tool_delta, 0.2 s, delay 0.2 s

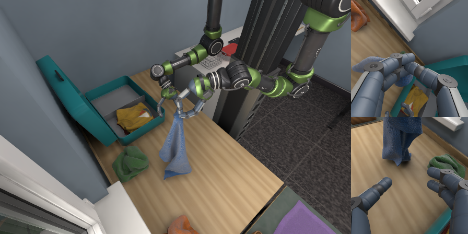R -13 732 621, -1 54 -84, -98 -16 -9, 56, tips 0 -37 145, 12 36 146, -12 36 147. L 36 490 422, -59 67 -45, -81 -52 27, 0, tips 0 0 140, 12 0 143, -12 -2 144. Base. Camera 942, 3 77 64, 100 -3 0

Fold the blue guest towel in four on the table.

R490483505507531505503t500498500i500502500m500502500 L500500500t500481488i500517490m500519489 B500500500
